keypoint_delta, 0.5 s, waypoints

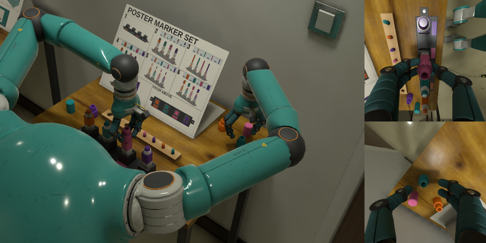R 257 998 1058, -1 100 1, -99 0 -13, 51, tips 0 -35 145, 12 34 146, -12 34 147. L -95 953 975, 1 100 0, -66 1 -75, 21, tips 0 20 145, 12 -18 146, -12 -18 147. Base. Camera 1069, 5 67 74, 100 -7 0

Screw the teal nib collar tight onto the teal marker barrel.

R500500500504499500496499499t500500500i500500500m500500500 L498500501502500535500500467t500488496i500509497m500509497 B500500500
